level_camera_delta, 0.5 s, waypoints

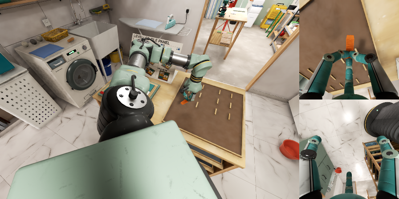R 458 376 -423, 0 100 0, -33 0 95, 142, tips 0 -82 147, 71 41 147, -71 41 147. L 236 546 468, -1 100 -1, -91 0 43, 2, tips 0 7 145, 7 -3 144, -11 -6 146. Base. Head 71 50. Camera 643, 0 76 64, 100 0 0

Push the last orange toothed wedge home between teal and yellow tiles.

R501500500 L342500537496595499501t499488493i483501491m520515485 B500500500 E500500
